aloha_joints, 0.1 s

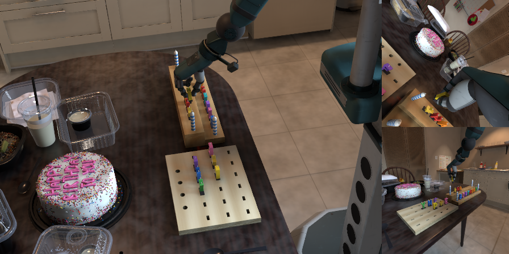R joints -78 35 111 -6 -16, 177 560 171, 17 2 -99, 0 100 2, 0, tips 15 35 124, 16 57 126, 7 44 72. Torso joints 664. Base. Camera -1002 688 1016, 77 -8 -63, -15 -99 -6
[-1.356, 0.616, 1.942, -0.099, -0.271, 0.00, 0.015, 0.035, 0.124, 0.016, 0.057, 0.126, 0.007, 0.044, 0.072, 0.664, 0.000, 0.000, 0.000]

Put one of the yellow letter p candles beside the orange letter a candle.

[-1.356, 0.616, 1.943, -0.099, -0.271, 0.00, 0.015, 0.038, 0.124, 0.016, 0.055, 0.126, 0.007, 0.044, 0.072, 0.664, 0.054, 0.000, 0.004]
